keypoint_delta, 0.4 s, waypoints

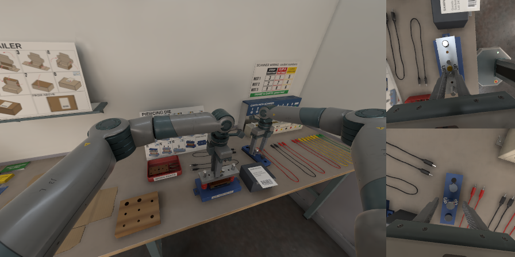R 394 524 626, 0 100 0, 91 0 40, 76. L 100 463 407, 0 100 0, 29 0 -96, 25. Base. Camera 1377, 0 50 86, 100 0 0

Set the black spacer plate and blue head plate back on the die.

R501538499499501501499501501 L453450485512499461489499538 B500500500
